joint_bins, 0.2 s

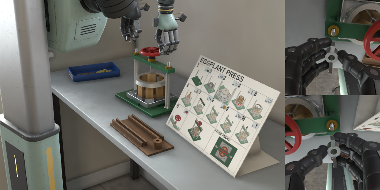R joints 121 19 -123 114 -58 18 -79, 467 -79 272, 0 1 -100, -16 -99 -1, 16, tips 0 -16 144, 23 11 145, 0 18 147, -23 11 145. L joints 116 29 -120 109 -66 16 -111, 503 143 272, 0 -1 -100, -15 -99 1, 16, tips 0 16 145, 23 -10 144, 0 -17 146, -23 -11 145. Torso joints 841. Base. Camera -758 -1177 780, 65 65 -39, 71 -71 0

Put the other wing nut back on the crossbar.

127 126 127 126 127 128 127 3 128 128 128 128 128 128 128 128 128 128 127 128 127 126 128 126 128 128 128 2 128 128 128 128 128 128 128 128 128 128 128 128 128 128 128 128
